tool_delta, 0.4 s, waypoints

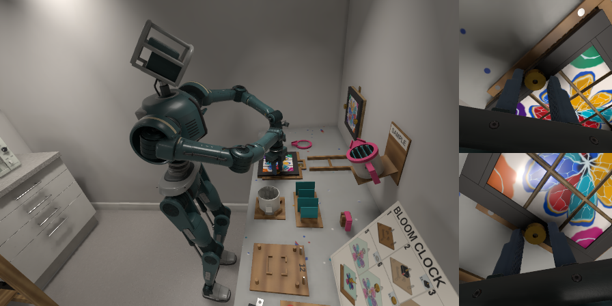R 130 708 928, 0 100 1, 78 -1 62, 33. L 164 707 1114, 0 100 -1, 41 -1 -91, 33. Base. Camera 751, -9 52 85, 99 16 0

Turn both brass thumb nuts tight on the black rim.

R501499499500501398500 L500499501500500398500 B500500500
